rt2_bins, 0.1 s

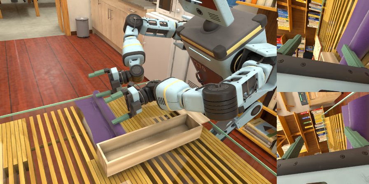R 680 -87 105, 97 -12 -23, -23 -3 -97, 108. L 661 128 105, 97 10 -24, -24 -2 -97, 108. Base. Camera 835 773 617, -34 -78 -53, -93 37 5

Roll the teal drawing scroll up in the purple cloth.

0 139 129 127 128 128 128 0 139 129 127 128 128 128 1 128 128 128
